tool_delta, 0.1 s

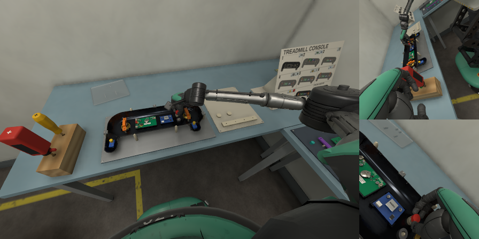R 1 476 425, -2 100 4, -48 -5 88, 12, tips 15 34 124, 24 61 125, 6 61 125, -10 41 59, -21 41 54. L -522 292 96, 0 100 -1, -87 0 -49, 16, tips 17 -25 107, 17 -68 108, 6 -43 74, -10 -41 66, -21 -39 59. Base. Head -15 47. Camera 515, 2 79 62, 100 -2 0

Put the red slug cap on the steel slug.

R500500504500500500488t500506499i499497499m500496498l500500500 L500500500500500500499t500500500i500500500m500500500r500500500l500500500
